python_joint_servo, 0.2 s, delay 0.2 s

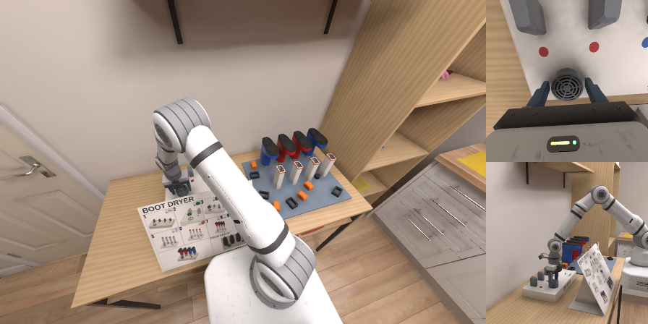R joints -31 46 99 -1 34 32, 539 289 79, 2 0 -100, 0 -100 0, 70. Torso joints 581. Base. Head -17 47. Camera -1 127 792, 65 -20 -73, -29 -96 0
arm.servo_j([-0.546, 0.798, 1.733, -0.011, 0.595, 0.554])
arm.gripper.move(0.070)
torso.move(0.581)
base.move(0.000, 0.000, 0.000)
head.move(-0.297, 0.821)

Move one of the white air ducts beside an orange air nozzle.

arm.servo_j([-0.545, 0.772, 1.740, -0.010, 0.615, 0.552])
